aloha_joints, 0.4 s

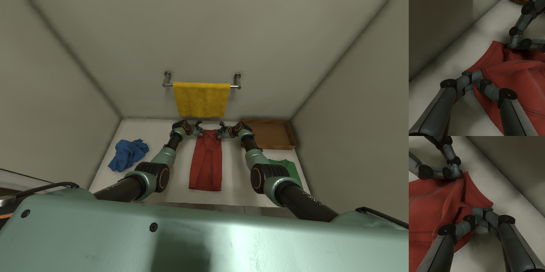R joints 32 -8 39 31 -48 14, 643 -41 24, 38 51 -77, 86 -49 10, 0, tips 0 1 144, 12 0 145, -12 8 146. L joints 27 -7 47 24 -46 29, 650 71 24, 47 -41 -78, -75 -66 -10, 0, tips 0 2 145, 12 1 146, -12 -10 147. Torso joints 842. Base. Head 5 57. Camera 125 6 790, 54 5 -84, 9 -100 0
[0.474, -0.128, 0.826, 0.413, -0.803, 0.499, 0.00, 0.000, 0.002, 0.145, 0.012, 0.001, 0.146, -0.012, -0.010, 0.147, 0.559, -0.134, 0.676, 0.546, -0.845, 0.238, 0.00, 0.000, 0.001, 0.144, 0.012, 0.000, 0.145, -0.012, 0.008, 0.146, 0.842, 0.000, 0.000, 0.000, 0.087, 0.995]

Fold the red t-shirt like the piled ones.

[0.403, -0.102, 0.966, 0.515, -0.924, 0.447, 0.00, 0.000, -0.012, 0.137, 0.012, 0.011, 0.141, -0.012, 0.004, 0.141, 0.482, -0.103, 0.819, 0.657, -0.976, 0.200, 0.00, 0.000, 0.026, 0.126, 0.012, -0.020, 0.133, -0.012, -0.014, 0.135, 0.842, 0.000, 0.000, 0.000, 0.088, 0.995]
